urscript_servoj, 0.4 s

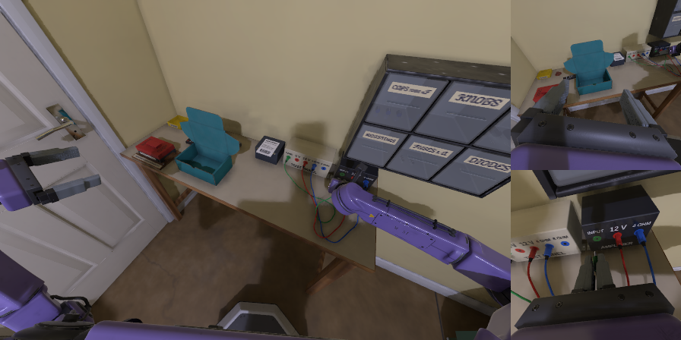R joints 58 64 106 120 -9 89 59, 581 -303 859, 77 -29 -57, -36 -93 -1, 10. L joints 5 35 -120 127 52 122 -80, 389 432 1097, 81 -49 -32, -58 -77 -28, 94. Torso joints 670. Base. Camera 130 5 1386, 69 4 -73, 6 -100 0
servoj([1.0188, 1.1239, 1.8504, 2.0884, -0.1637, 1.5584, 1.0322]) # right
rq_move(228) # right
servoj([0.0848, 0.6164, -2.0913, 2.2142, 0.9046, 2.1306, -1.3996]) # left
rq_move(0) # left
set_torso([0.670])
set_base([0.000, 0.000, 0.0000])

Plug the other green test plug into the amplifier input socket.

servoj([0.9904, 1.0782, 1.8820, 1.9902, -0.1649, 1.5323, 1.0204]) # right
rq_move(255) # right
set_base([0.000, 0.000, 0.0001])
